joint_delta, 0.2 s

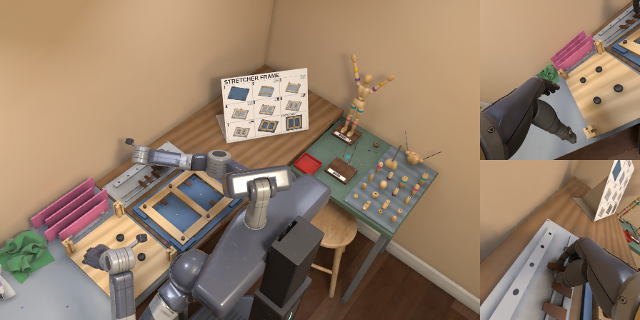R joints 1 74 -71 34 30 -100 122, 661 -179 9, 14 0 -99, -1 -100 0, 3, tips 15 34 124, 16 60 125, 6 44 72, -10 40 64, -21 39 57. L joints -99 -66 140 129 76 -112 27, 348 322 202, 0 0 -100, -100 0 0, 96, tips 15 12 123, 21 -106 124, 4 -106 125, -13 -107 122, -28 -104 102. Torso joints 500. Base. Camera -335 658 1571, 37 -54 -76, -76 -64 9

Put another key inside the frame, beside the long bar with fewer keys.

R500500500500500500500497t501517495i502483494m500500497r500500497l501501497 B500500500
